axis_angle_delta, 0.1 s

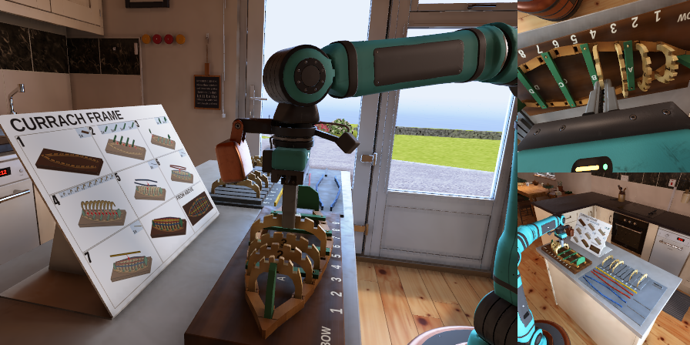R 604 292 105, 0 0 -100, 5 100 0, 5. Camera 573 828 309, 15 -96 -23, -99 -16 3

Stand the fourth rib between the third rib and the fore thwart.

position: 0.1 -0.2 0.0; rotation: 1.00 -0.04 0.01 0.1; gripper: 0.0
